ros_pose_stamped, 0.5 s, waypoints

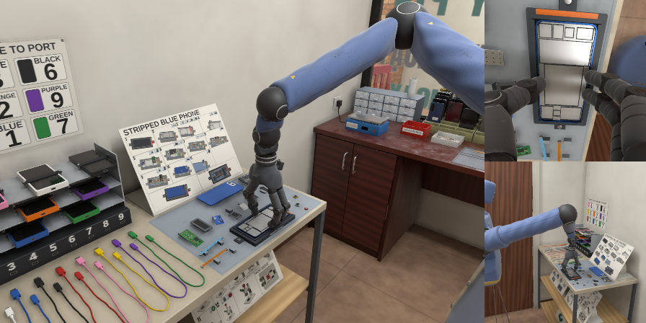R 718 -65 39, -1 0 -100, -99 -12 1, 54, tips 0 -39 176, 15 37 178, -15 37 178. Base. Camera 84 557 636, 69 -58 -42, -65 -76 -1
pose: {position: {x: 0.7181, y: -0.0652, z: 0.0388}, orientation: {x: 0.747, y: -0.665, z: -0.003, w: 0.001}}
gripper: {position: 0.0538}
thumb: {thumb_x: 0.0000, thumb_y: -0.0390, thumb_z: 0.1764}
index: {index_x: 0.0152, index_y: 0.0374, index_z: 0.1780}
middle: {middle_x: -0.0152, middle_y: 0.0372, middle_z: 0.1781}
base: {forward: 0.0000, left: 0.0000, turn_left: 0.000}

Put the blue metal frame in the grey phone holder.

pose: {position: {x: 0.7186, y: -0.0656, z: 0.0400}, orientation: {x: 0.747, y: -0.665, z: -0.002, w: 0.000}}
gripper: {position: 0.0621}
thumb: {thumb_x: 0.0000, thumb_y: -0.0425, thumb_z: 0.1765}
index: {index_x: 0.0152, index_y: 0.0414, index_z: 0.1780}
middle: {middle_x: -0.0152, middle_y: 0.0413, middle_z: 0.1781}
